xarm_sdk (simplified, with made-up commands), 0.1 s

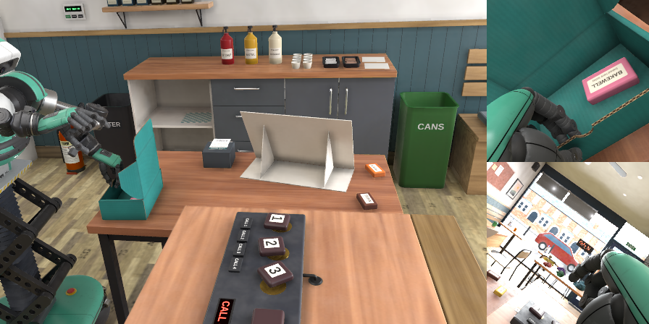R 532 -304 387, 68 12 -72, 71 12 70, 55, tips 15 -1 124, 15 94 125, 6 43 74, -10 40 66, -21 39 60. L 419 38 63, 0 0 -100, -100 1 0, 3, tips 15 -38 125, 24 -56 125, 7 -56 125, -10 -40 66, -22 -39 60. Base. Camera 1001 -1383 814, -6 90 -43, 100 5 -5
right.set_servo_cartesian([531.8, -303.6, 386.6, 135.9, -0.3, 100.0])
right.set_gripper_position(483)
right.move_thumb(14.7, -0.7, 124.3)
right.move_index(15.3, 94.2, 125.2)
right.move_middle(6.1, 43.5, 74.5)
right.move_ring(-9.7, 40.2, 66.1)
right.move_little(-21.3, 39.0, 59.7)
left.set_servo_cartesian([419.3, 38.1, 63.1, -180.0, 0.2, -90.8])
left.set_gripper_position(26)
left.move_thumb(15.1, -37.7, 124.7)
left.move_index(24.0, -55.7, 125.3)
left.move_middle(6.5, -55.6, 124.9)
left.move_ring(-9.9, -40.4, 65.9)
left.move_little(-21.6, -39.0, 59.5)
base.move(0.0, 0.0, 0.0)

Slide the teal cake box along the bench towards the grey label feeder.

right.set_servo_cartesian([531.7, -303.6, 386.7, 135.9, -0.3, 100.0])
right.set_gripper_position(481)
right.move_thumb(14.8, -1.1, 124.0)
right.move_index(15.0, 93.5, 125.1)
right.move_middle(6.1, 43.3, 73.8)
right.move_ring(-10.5, 40.0, 65.8)
right.move_little(-20.9, 39.8, 59.4)
left.set_servo_cartesian([419.2, 38.1, 63.2, -180.0, 0.2, -90.8])
left.set_gripper_position(0)
left.move_thumb(15.2, -43.7, 124.7)
left.move_index(24.0, -50.7, 125.3)
left.move_middle(6.5, -56.3, 125.6)
left.move_little(-21.4, -38.9, 59.6)
base.move(0.0, 0.2, 0.0)
